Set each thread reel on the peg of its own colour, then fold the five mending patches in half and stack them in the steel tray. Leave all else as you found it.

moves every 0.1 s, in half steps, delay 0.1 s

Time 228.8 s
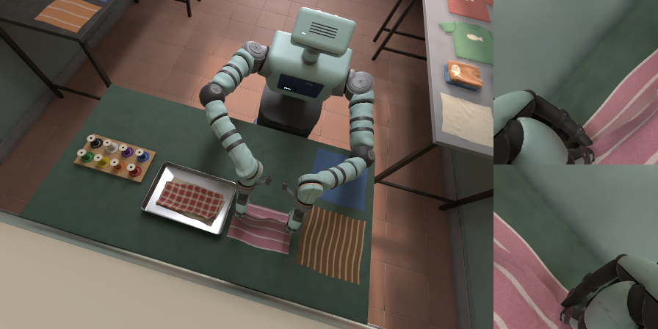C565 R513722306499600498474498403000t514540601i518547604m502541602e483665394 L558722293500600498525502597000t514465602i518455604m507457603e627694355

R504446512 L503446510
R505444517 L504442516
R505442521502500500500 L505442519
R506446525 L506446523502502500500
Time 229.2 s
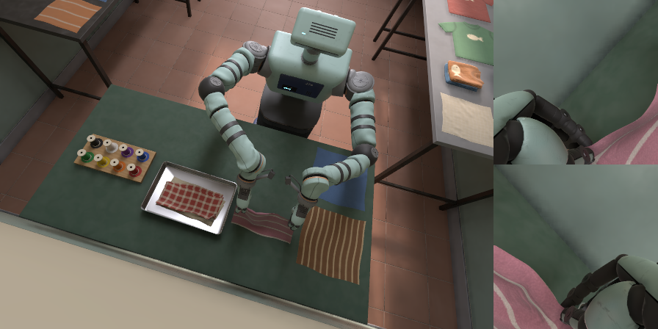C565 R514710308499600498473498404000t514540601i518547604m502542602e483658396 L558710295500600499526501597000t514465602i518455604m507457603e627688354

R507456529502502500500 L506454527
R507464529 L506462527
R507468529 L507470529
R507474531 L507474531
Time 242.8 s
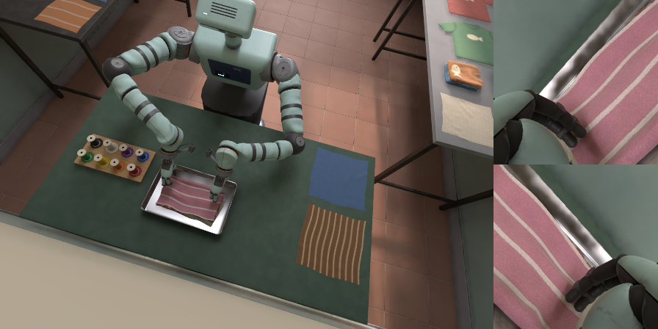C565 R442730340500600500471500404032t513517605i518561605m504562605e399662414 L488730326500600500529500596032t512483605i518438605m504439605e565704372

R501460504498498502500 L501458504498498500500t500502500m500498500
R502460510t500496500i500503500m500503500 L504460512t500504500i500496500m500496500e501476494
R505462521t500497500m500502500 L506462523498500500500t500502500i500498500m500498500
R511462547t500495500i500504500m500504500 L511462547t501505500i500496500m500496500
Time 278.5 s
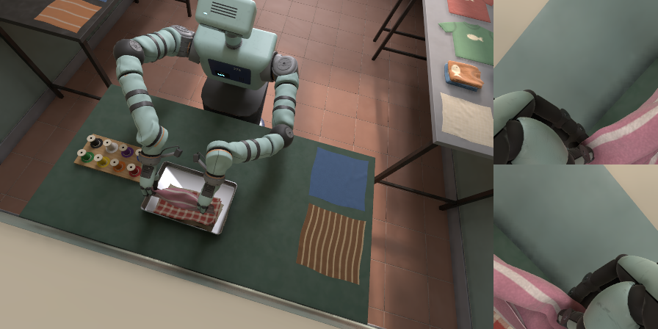C565 R437697317497600490471490405000t515537602i518549605m506547605e417641412 L481698304497599490529511595000t514464602i518453605m507456603e548685369

R502494510 L503494510
hold
hold
hold
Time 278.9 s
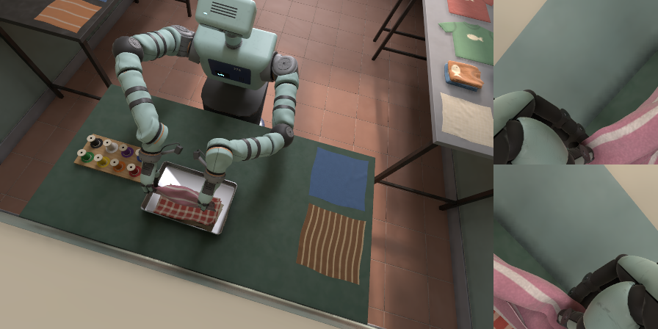C565 R437696319498600492471492404000t515537602i518549605m506547605e417640413 L482696305498600492529508595000t514464602i518453605m507456603e548684369

hold
hold
B496500500
B485500500
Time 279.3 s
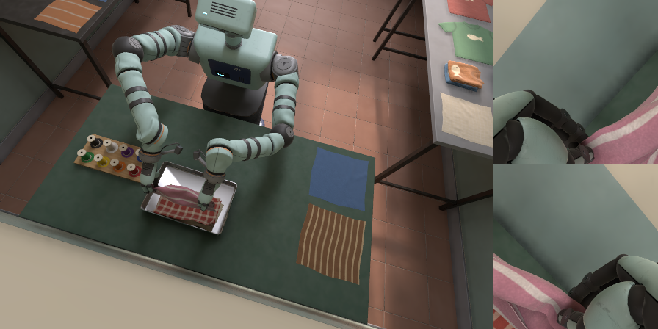C565 R437696319498600492471492405000t515537602i518549605m506547605e417640413 L482696305498600492529508595000t514464602i518453605m507456603e548684369

R503492508500500500500 B470501499
B457502499
B449503499
L503492510 B448503499
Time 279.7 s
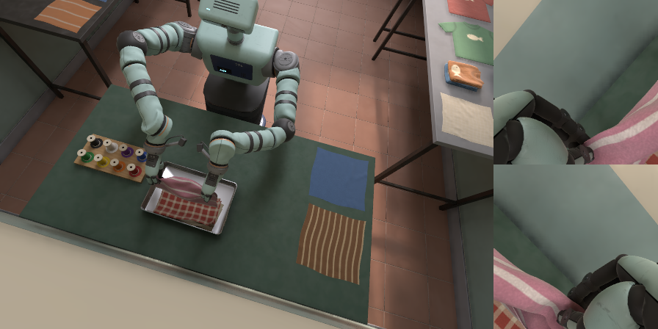C565 R441697330498600493471493404000t515537602i518549605m506547605e420639426 L485697316498600493529508595000t514464602i518453605m507456603e551684380

B453502499
B463501499
B478501499
hold
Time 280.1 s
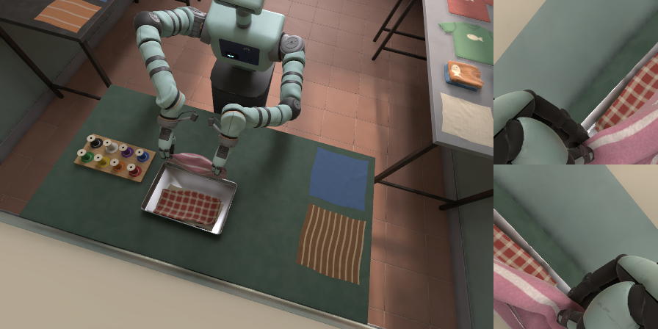C565 R447695351497600492471492405000t515537602i518549605m506547605e427641444 L491696338498600492529508595000t514464602i518453605m507456603e556684399

hold
hold
hold
R502488512
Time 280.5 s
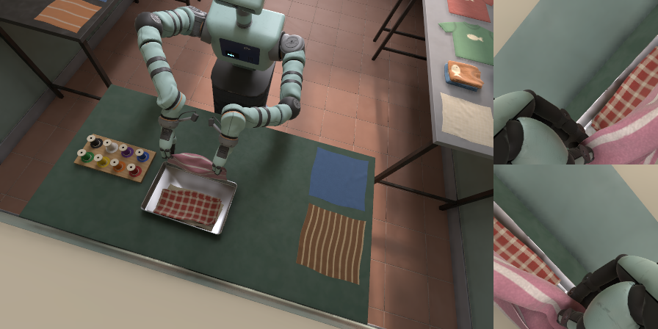C565 R447697351498600493471493405000t515537602i518549605m506547605e427641446 L491698337498600493529507595000t514464602i518453605m507456603e557684401

hold
hold
hold
hold
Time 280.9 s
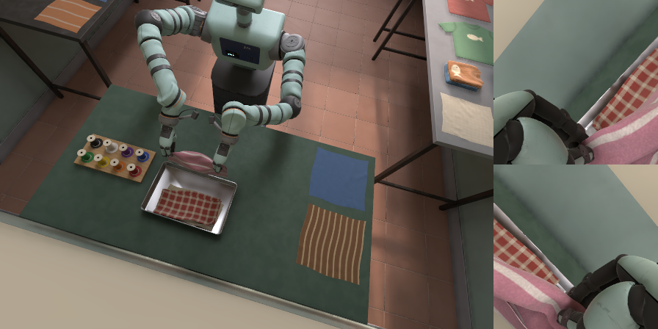C565 R447696352498600493471492405000t515537602i518549605m506547605e427640447 L492696339498600492530508595000t514464602i518453605m507456603e557684401

hold
hold
hold
hold
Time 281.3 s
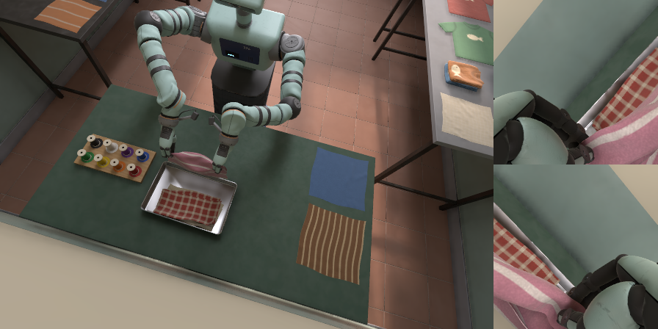C565 R447696352498600493471492405000t515537602i518549605m506547605e427640446 L491696338498600492530508595000t514464602i518453605m507456603e557684401

hold
hold
R502500510 L502500510
R502504516498500500500 L504502516498500500500
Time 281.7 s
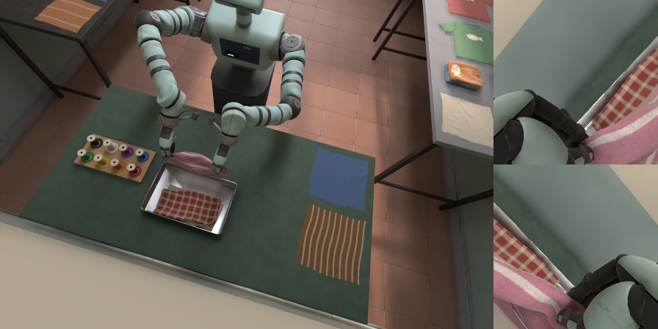C565 R447696352498600493471492405000t515537602i518549605m506547605e427640446 L491697338498600492530508595000t514464602i518453605m507456603e557684401

R505504519 L505504519
R505506519498500500500 L505506519498498502500
R505508519496500501500 L505508519
R503510522 L505510521498500500500
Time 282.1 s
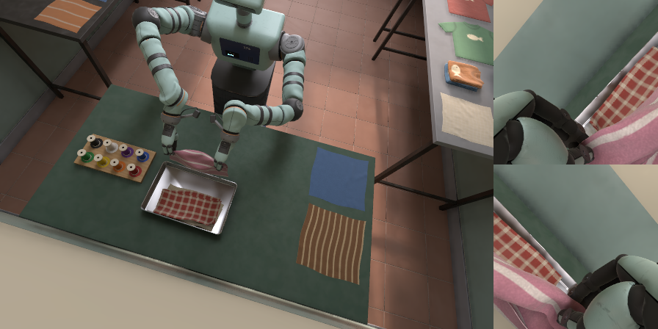C565 R448698355497600491471490405000t515537602i518549605m506547605e425639448 L492698342497600491529510595000t514464602i518453605m507456603e560686401

R504512524498498500500 L503510522496500501500
R506514523498498500500 L504512524
R506518523498500500500 L506516523498500500500
R506522525498500500500 L508522523
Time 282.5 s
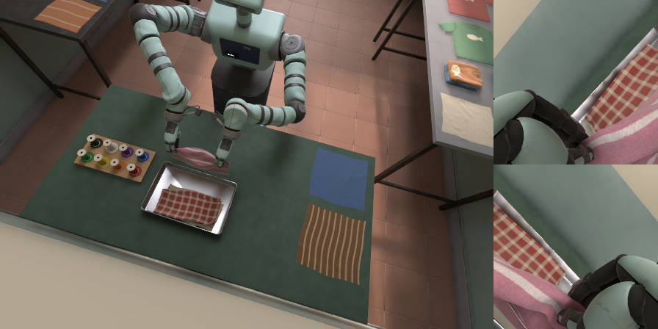C565 R449702360497599489472488405000t515537602i518549605m506547605e423637450 L493702346497599488529512595000t514464602i518453605m507456603e564690401

R506528525498500502500 L508526523498500502500
R506532523496500501500 L506530523496500503500
R506538523496500501500 L506536523
R506540525 L506538523498500500500
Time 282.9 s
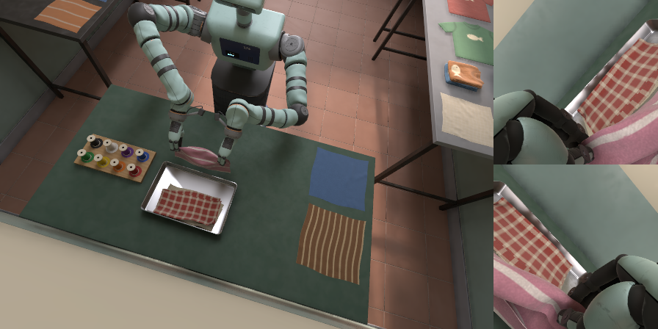C565 R450709365496599486472485405000t515537602i518549605m506547605e422637451 L494709351495599486528515595000t514464602i518453605m507456603e568696402

R508538527 L506538525
R509538531498500500500 L508536529
R509536535 L509532535
R510532539 L510528539
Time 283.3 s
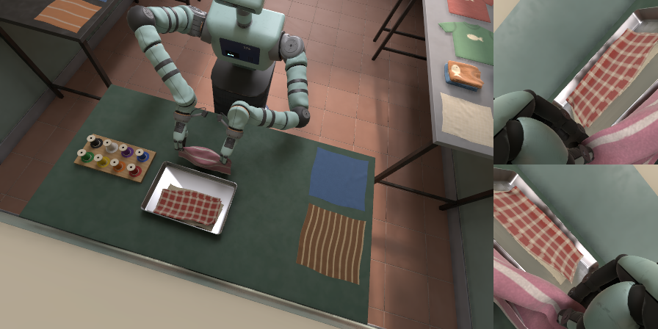C565 R452719370496599485472484405000t515537602i518549605m506547605e420639450 L496718357495599485528516595000t514464602i518453605m507456603e573702404

R510530541502500500500 L510524541
R511528543 L511522543
R511526543 L513522543
R510524541502500500500 L513518543502500498500
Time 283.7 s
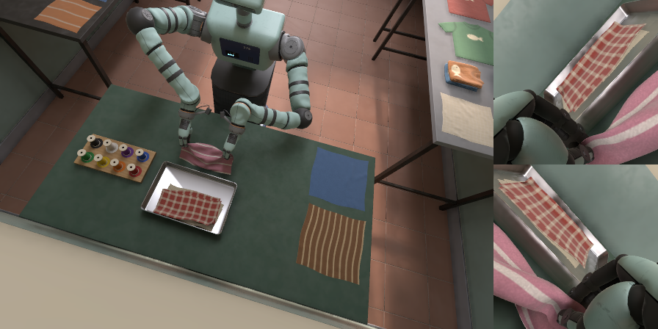C565 R454726379496599485472484405000t515537602i518549605m506547605e419641450 L498724365495599485528516595000t514464602i518453605m507456603e577707406

R510520539 L510516541
R508518537502500500500 L508514537504500499500
R507518533504500499500 L507512535
R509516531504500499500 L509512533504500497500
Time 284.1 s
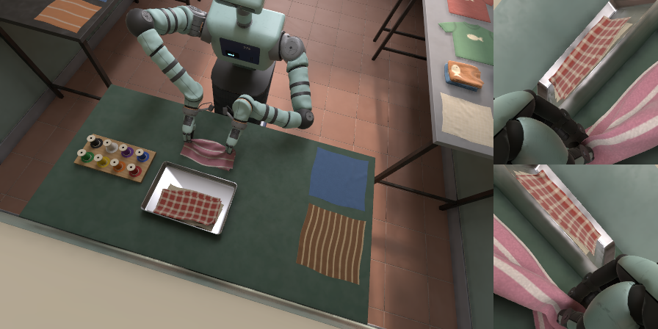C565 R456731387496599486472486405000t515537602i518549605m506547605e419642450 L501728374496599486529514595000t514464602i518453605m507456603e580711408

R508514529504500499500 L508510529504500497500
R506512527504500499500 L506506525504500499500
R506508523504500499500e505504495 L506506523504500499500
R505508521504500499500e505504495 L506506523504500497500
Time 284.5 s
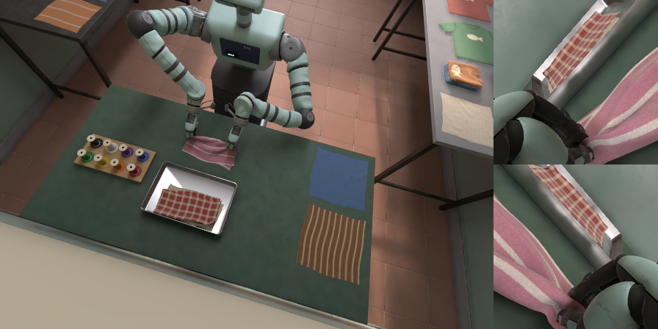C565 R458735393497599489472489405000t515537602i518549605m506547605e419643449 L502731380496599489529512595000t514464602i518453605m507456603e582713410

R505506519504500497500e504502497 L505504521504498497500
R505506517e501504496 L505502517504500499500e504498499
R504504516502500500500e501506496 L504500516504500499500
R504502516 L502500516
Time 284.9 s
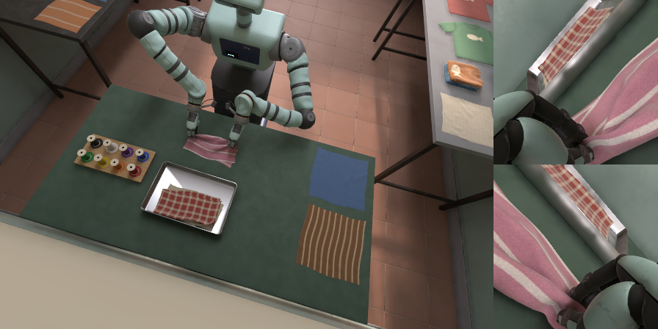C565 R459737397498600491472491404000t515537602i518549605m506547605e419642449 L504732384498600491529509595000t514464602i518453605m507456603e583713410

R502500512502500500500 L502500512502500500500
L501498504
R500498502
hold
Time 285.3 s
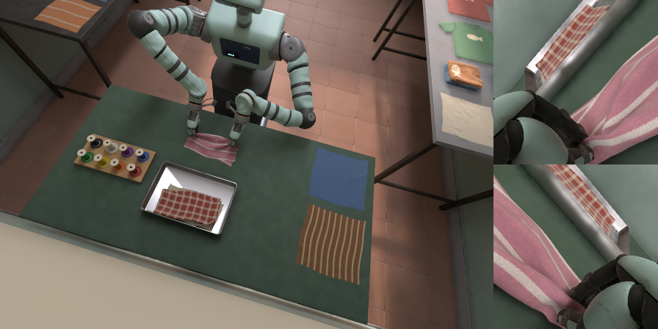C565 R459737399498600492472492404000t515537602i518549605m506547605e419643449 L504733385498600493529508596000t514464602i518453605m507456603e583713410

hold
R500498502
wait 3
R500498502t502527483i498478488m498489494
Rt500510494i499491495m498497497
Rt498489501i499506499m498510500
Rt498481503i500511501m499513501
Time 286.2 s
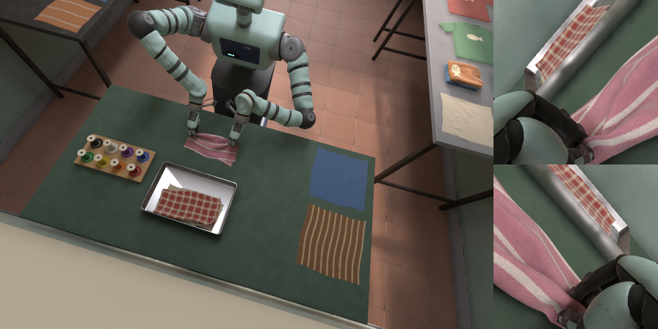C565 R459737399498600492472492404000t515537602i518549605m504548604e420643449 L504733385498600493529508596000t514464602i518453605m507456603e583713410

R500498502t498479503i500513501m499514501
Rt499487502i500508501m500506501
Rt499496500i500502500
hold
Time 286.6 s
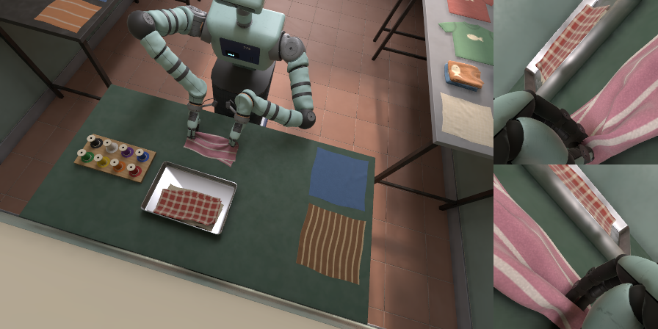C565 R459737399498600492472492404032t513517605i518561605m503561605e420643449 L504733385498600493529508596000t514464602i518453605m507456603e583713410

Rt500501500
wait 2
R500488502
R500480502
R500474500
R497470496
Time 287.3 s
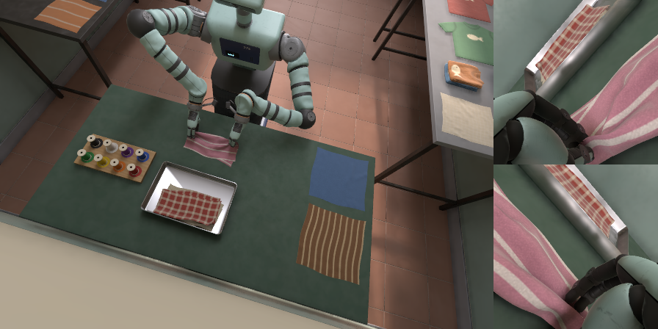C565 R459736399498600492472492404030t512518605i518561605m504561606e419642450 L504733385498600493529508596000t514464602i518453605m507456603e583713410

R495472491502502500500
R494476485
R492484475504500499500
R489492467
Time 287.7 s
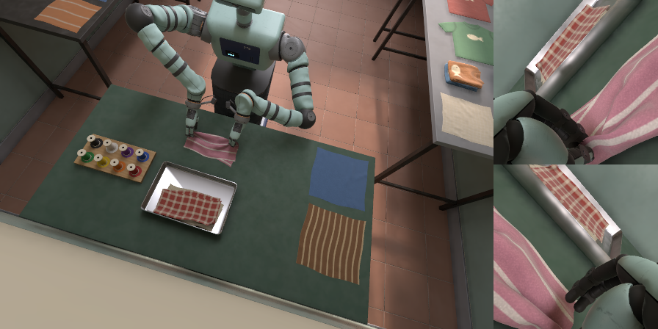C565 R458730396498600493471493405030t512518605i518561605m504561606e419638452 L504733385498600493529508596000t514464602i518453605m507456603e583713410

R492502471502500498500
R495510479
R496512486500500500500
R497510492
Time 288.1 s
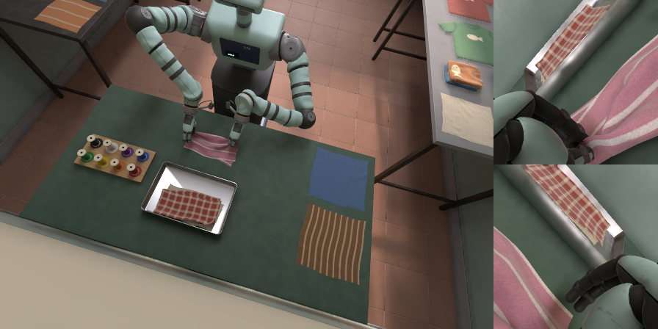C565 R457731390499600496471496404030t512518605i518561605m504561606e418641451 L504733385498600493529508596000t514464602i518453605m507456603e583713410

R497506496
hold
hold
hold
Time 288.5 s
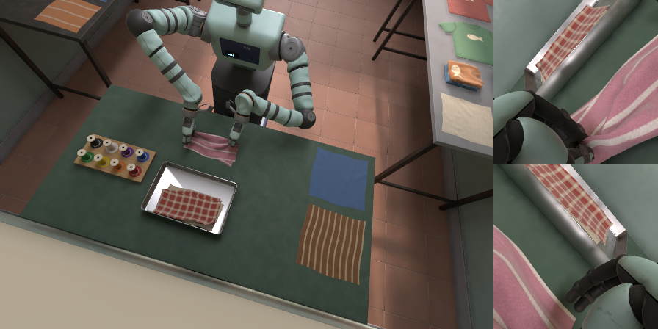C565 R456733388499600496471496404030t512518605i518561605m504561606e419642450 L504733385498600493529508596000t514464602i518453605m507456603e583713410

hold
hold
R500494502
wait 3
R500500502t500499500i500501500m500501500
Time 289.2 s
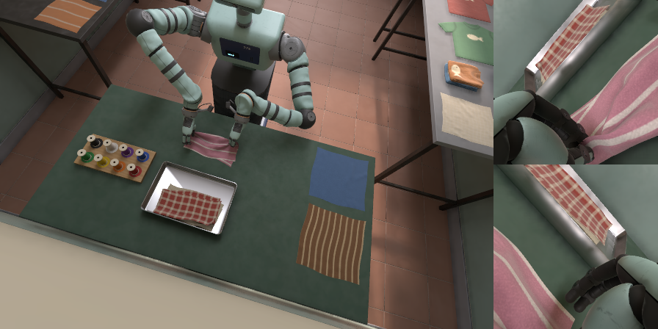C565 R456733388499600496471496404030t512518605i518561605m504561606e419642450 L504733385498600493529508596000t514464602i518453605m507456603e583713410

R500502502t500497500i500503500m500502500
R500504500m500503500
R498506500
R498508500t500496500i500504500m500504500
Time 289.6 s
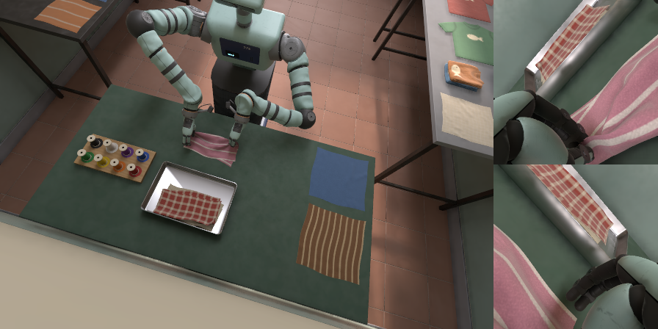C565 R456734388499600496471496404035t512516605i518563605m504563606e419643449 L504733385498600493529508596000t514464602i518453605m507456603e583713410

R500510500t500498500i500502500m500502500
R500508500t500495500i500505500m500505500
R500506500t500498500i500502500m500502500
R500504502t500496500i500504500m500504500
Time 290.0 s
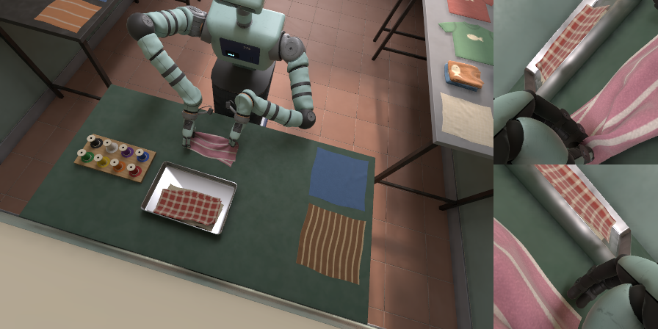C565 R456737387499600496471496404044t512511605i518568605m504568606e419645448 L504733385498600493529508596000t514464602i518453605m507456603e583713410

R500502502i500502500
R500500502
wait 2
R500498502
R500502502
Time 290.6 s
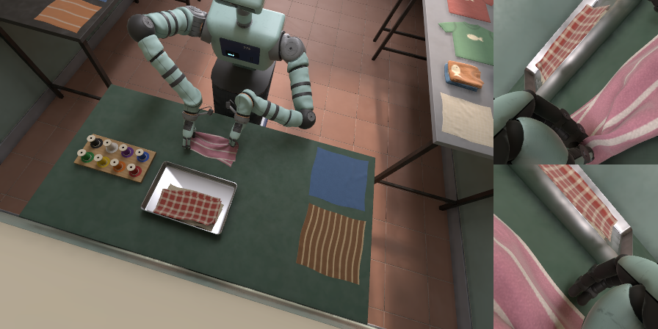C565 R456737387499600496471496404048t512509605i518570605m504570606e419645448 L504733385498600493529508596000t514464602i518453605m507456603e583713410

R500504502
hold
hold
R498498502
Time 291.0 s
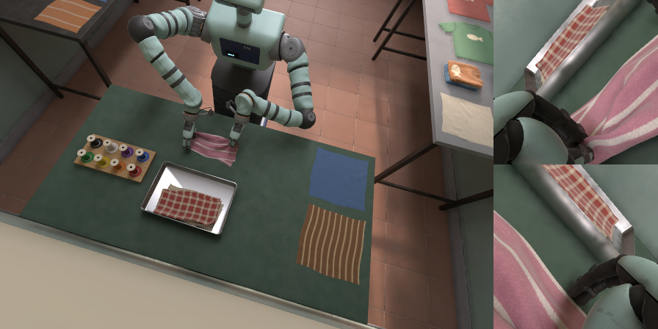C565 R456738387499600496471496404048t512509605i518570605m504570606e419646447 L504733385498600493529508596000t514464602i518453605m507456603e583713410

R498502502
R500504502
R500504502t500499500
Rt501499500
R498504502498500502500t501501500
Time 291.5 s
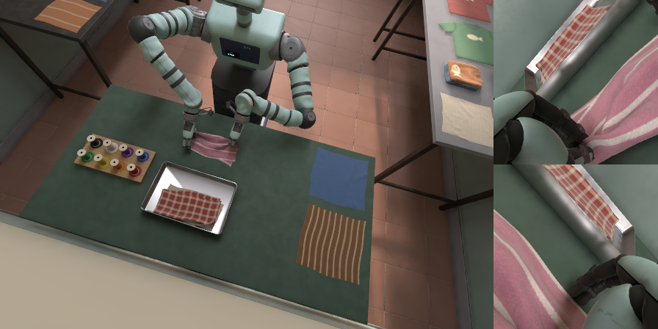C565 R456739387499600496471496404048t512509604i518570605m504570606e419646447 L504733385498600493529508596000t514464602i518453605m507456603e583713410

Rt501506500i500497500m500498500
Rt500502500i500498500
Rt501507500i500496500m500497499
R498502500t502520497i500488498m500493498
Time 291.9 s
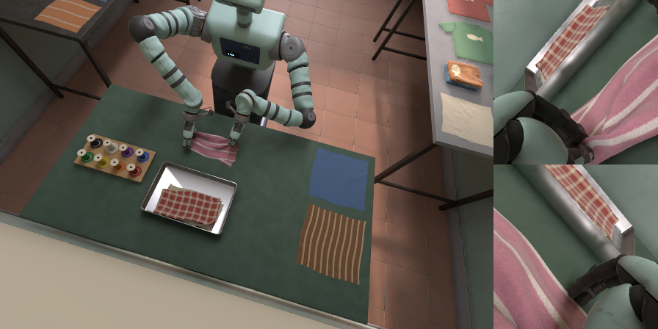C565 R456739388498600496471496404046t512510604i518568605m504569606e419646447 L504733385498600493529508596000t514464602i518453605m507456603e583713410

Rt501505500i500497500m500498500
Rt501514498i500492499m500495500
Rt500499501i500501501m500501501
Rt500497501m500498501
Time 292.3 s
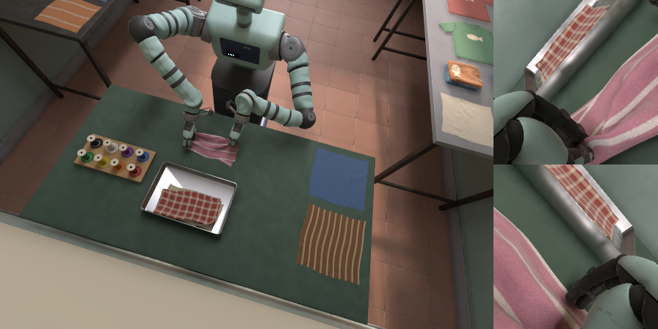C565 R456739387498600496471495404032t513518604i518561605m504565605e419646447 L504733385498600493529508596000t514464602i518453605m507456603e583713410

Rt500496501m500499500
Rt500499501i500499500m500497500
Rt500501500i500497499m500499499
Rt500508498i500493498m500497499
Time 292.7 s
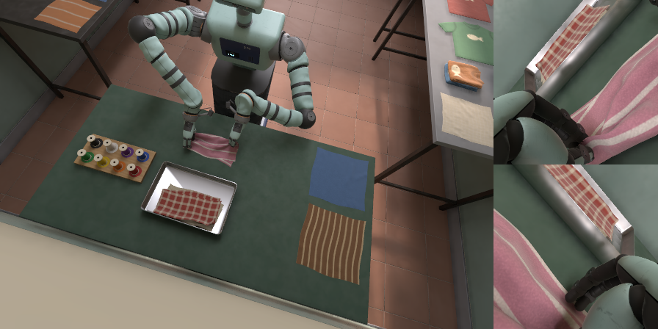C565 R456739387498600496471495404029t513519604i518560605m504562605e419646447 L504733385498600493529508596000t514464602i518453605m507456603e583713410

Rt500499500i500499500m500499500
Rt501511497i500494499m500496499
Rt502523493i499487496m500493498
Rt503530488i499482494m500490497
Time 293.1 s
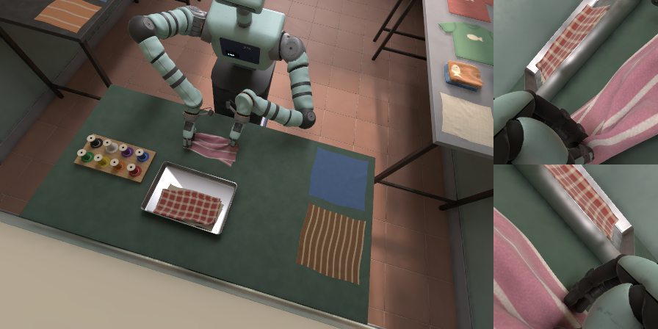C565 R456739388498600496471495404020t513524603i518554604m504559604e419646447 L504733385498600493529508596000t514464602i518453605m507456603e583713410

R500500500t502519493i499488496
Rt501506499i500494499m500497500
R501500504t501501501i500497500m500500502
R500502502t500498502i500498500
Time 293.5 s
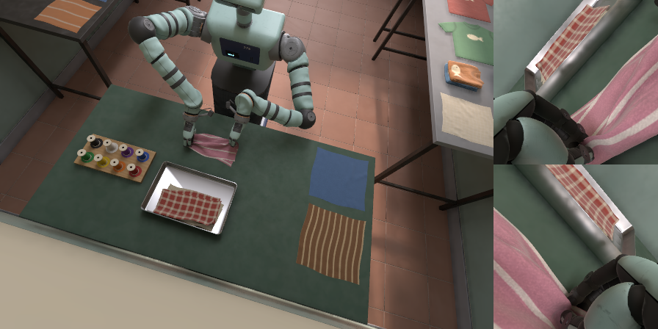C565 R456739387498600495471495404000t513538600i517549603m504551603e419647447 L504733385498600493529508596000t514464602i518453605m507456603e583713410

R500504502t500496502i500498500
Rt500495502i500499500
Rt500494502m500501501
Rt500494502i500500501
Ri500501501
Rt500494502m500502501
hold
Rt500494502
Rt500495502
Rt500501500i500497499m500498500
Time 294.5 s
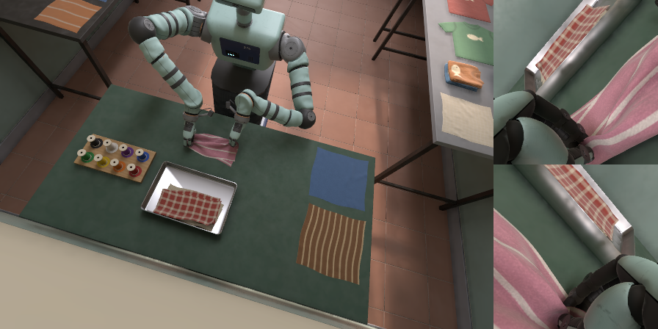C565 R456739387498600495471494404004t513534602i517549604m504552605e419647447 L504733385498600493529508596000t514464602i518453605m507456603e583713410

Rt501508497i500493497m500496498
Rt502511495i500490496m500495498
R500502502t502514494i500488496m500494498
Rt504524487i499481491m500492497
Rt505528483i499479489m500491496
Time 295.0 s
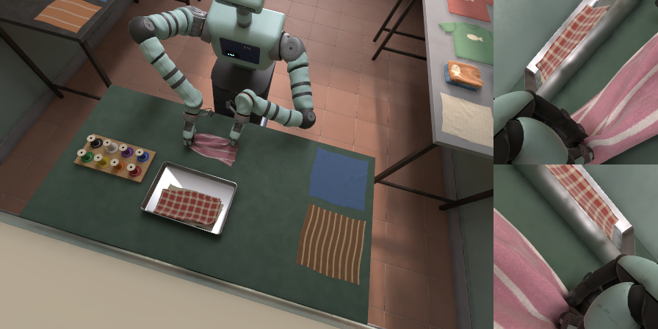C565 R456739387498600495471495404000t513536601i518547604m504548603e419647447 L504733385498600493529508596000t514464602i518453605m507456603e583713410

Rt505529482i498478488m501491496
R498504502i499477488m501491496
Rt505529482
R498502502t505529481i498476487m500490495
hold
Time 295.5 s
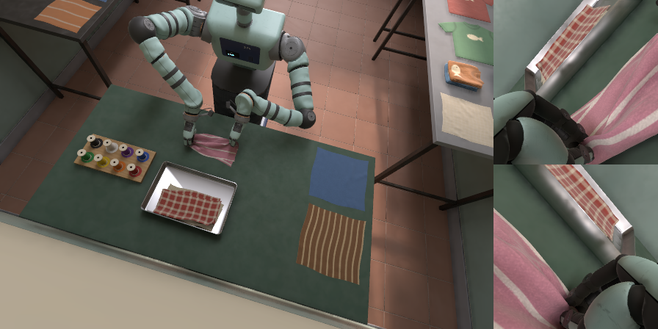C565 R456739387498600495471495404000t513538602i518547605m504546603e419647447 L504733385498600493529508596000t514464602i518453605m507456603e583713410

R498504502t505529481i498475487
hold
hold
Rt505530480m501490495
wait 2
Ri497475486
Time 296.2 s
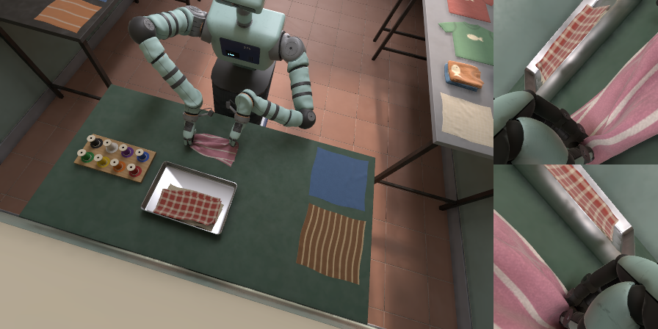C565 R456739387498600495471495404000t513538602i518546605m505546603e419647447 L504733385498600493529508596000t514464602i518453605m507456603e583713410

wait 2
R498498502
R500492502m499490495
R500486502502498498500
R501480504t505531480 L501494504
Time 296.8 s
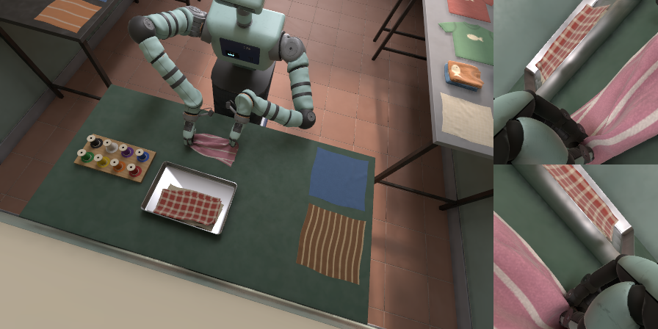C565 R456738387498600495471495404000t513538602i519546605m504545604e419646447 L504733385498600493529508596000t514464602i518453605m507456603e583713410

R501478504m501490495 L501492504502500500500
R501480504
R501478504i497476486m501489494 L500494502
R501476504
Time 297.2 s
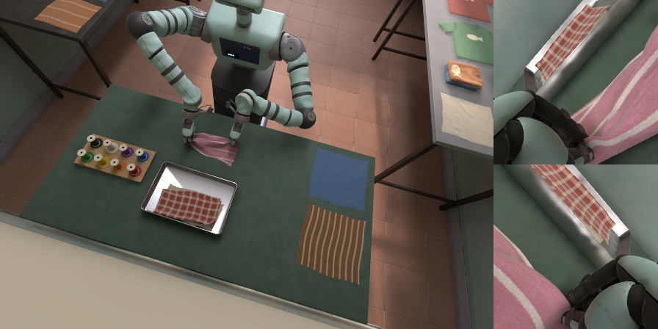C565 R456734388499600496472496404000t512539602i519545605m503546604e418644449 L504732385498600494529507596000t514464602i518453605m507456603e583712410

R501472504502500500500 L498492502
R501470504t507530480 L498490502502500500500
R503468506 L501490504
R503466506 L501488504
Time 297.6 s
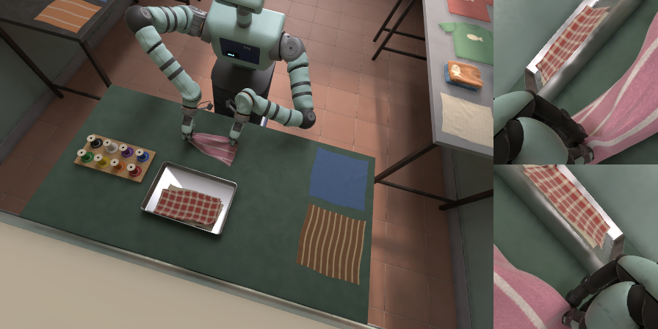C565 R456728388499600497472497404000t511539601i518545605m501545604e418640451 L504731385498600494529506596000t514464602i518453605m507456603e583712409

R503462508 L501484504
R502460510502500500500 L501482504502500498500
R502458512 L501480506
R504456514 L501478508
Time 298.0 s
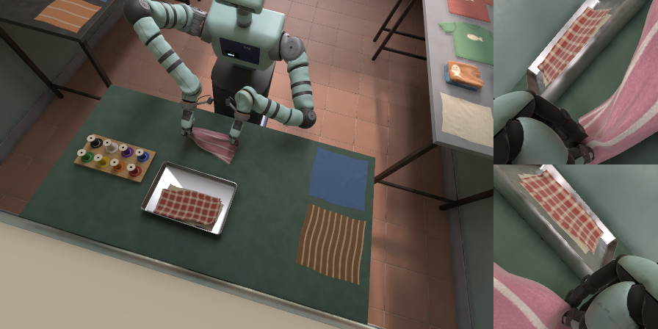C565 R457720389500600497472497404000t511540602i518545605m501545604e418636455 L504728386499600495529505596000t514464602i518453605m507456603e582709408

R504456514502502500500 L501476508
R504456516 L501474508
R505456517 L501472508502500500500
R505456517 L502472510
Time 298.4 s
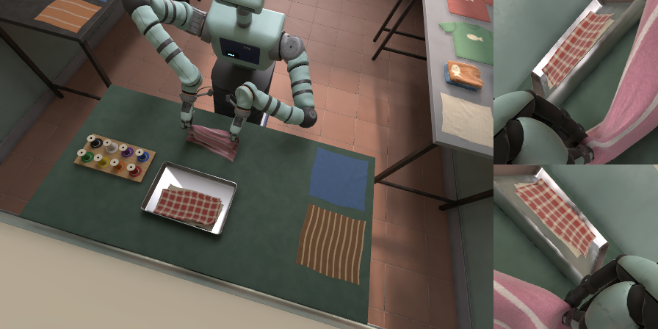C565 R458711392500600498471498404000t511540602i518545605m501545604e417630460 L504723387499600495529505596000t514464602i518453605m507456603e582706407

R505456519502500500500e491490518 L502472512502500500500
R506456523e485496519 L504470512504500499500
R508458525502500500500 L502466514
R506460525502500500500 L502466516504500497500
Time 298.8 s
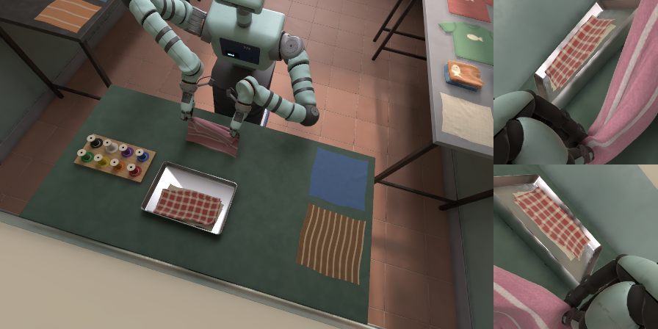C565 R459702397500600499471499404000t511540602i518545605m501545604e415627465 L505717389499600498529503596000t514464602i518453605m507456603e582700405

R506460525 L505466517
R506464527502500500500e488496514 L507468517502498500500
R508466525e485502510 L504470516
R506468523 L502472516502500500500i497525486
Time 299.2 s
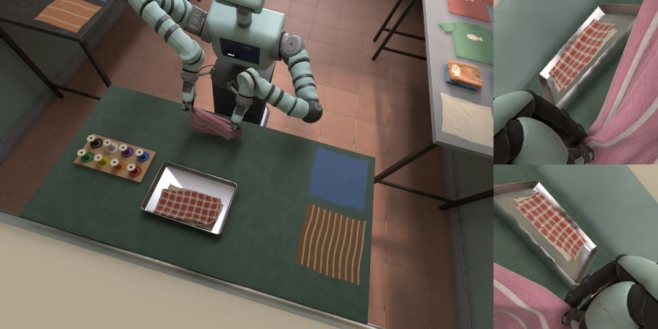C565 R461694402500600500472500404000t511540602i518545605m501545604e413624470 L505710393500600499528501596000t514464602i518453605m507456603e582691403

R505470521 L504474516
R505472521e491502509 L504474516
R505474519e489506506 L504478514
R505476519e490504503 L504480512
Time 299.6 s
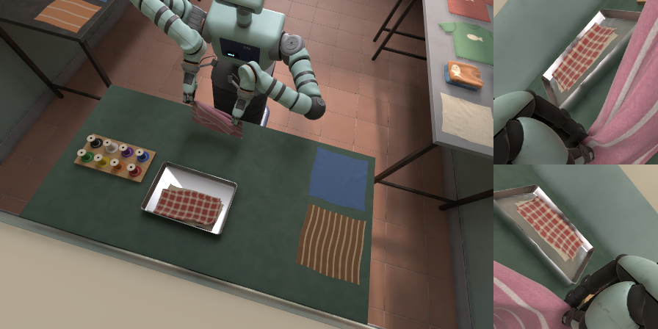C565 R462688407500600500472500404000t511540602i518545605m501545604e411623474 L506705396500600500528500596000t515464602i519453605m507456603e582685402

R505478517e492504503 L504480514
R502480516e492504503 L504480514
R502482516e492506501 L504484512
R504484514e494504501 L502484510
